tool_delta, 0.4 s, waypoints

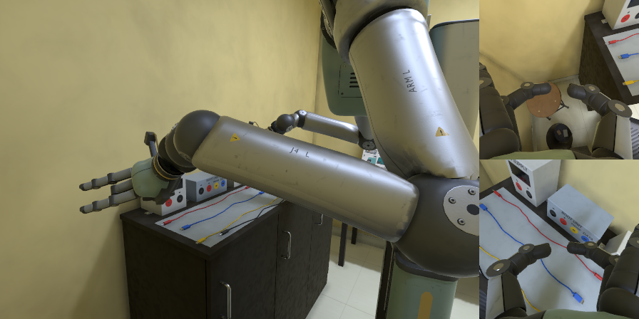R 6 206 1097, -79 61 4, -11 -21 97, 20, tips 0 -20 129, 23 102 130, 0 18 130, -23 102 130. L -224 199 537, -61 60 52, 74 21 64, 20, tips 0 20 129, 23 -100 132, 0 -18 131, -23 -100 132. Base. Camera 1270, 0 20 98, 100 -1 0

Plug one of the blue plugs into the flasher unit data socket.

R500500500500500500501t500499500i500501499m500500500r500501499 L500500500500500500499t500500500i500497497m500500500r500497497 B503497540
